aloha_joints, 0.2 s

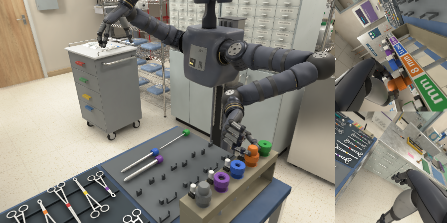R joints 121 14 -79 81 82 -98 67, 540 6 393, 0 0 -100, 100 0 0, 96, tips 15 -12 123, 21 106 124, 4 106 125, -13 107 122, -28 104 102. L joints 42 98 -63 130 -2 -81 26, 420 588 167, 5 98 -21, -100 5 0, 12, tips 15 -27 124, 15 -64 125, 7 -45 63, -10 -42 56, -22 -42 51. Torso joints 653. Base. Camera 924 926 590, -49 -74 -46, -83 56 -3
[0.738, 1.717, -1.106, 2.264, -0.027, -1.417, 0.458, 0.13, 0.015, -0.027, 0.124, 0.015, -0.064, 0.125, 0.007, -0.045, 0.063, -0.010, -0.042, 0.056, -0.022, -0.042, 0.051, 2.104, 0.237, -1.384, 1.419, 1.437, -1.712, 1.163, 1.00, 0.015, -0.012, 0.123, 0.021, 0.106, 0.124, 0.004, 0.106, 0.125, -0.013, 0.107, 0.122, -0.028, 0.104, 0.102, 0.653, 0.000, 0.000, 0.000]

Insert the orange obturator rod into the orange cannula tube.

[0.739, 1.716, -1.106, 2.261, -0.023, -1.415, 0.456, 0.00, 0.015, -0.032, 0.123, 0.016, -0.060, 0.124, 0.007, -0.045, 0.063, -0.010, -0.042, 0.056, -0.021, -0.041, 0.051, 2.104, 0.236, -1.384, 1.418, 1.437, -1.712, 1.162, 1.00, 0.015, -0.012, 0.123, 0.021, 0.106, 0.124, 0.004, 0.106, 0.125, -0.013, 0.107, 0.122, -0.028, 0.104, 0.102, 0.653, 0.000, 0.000, 0.000]
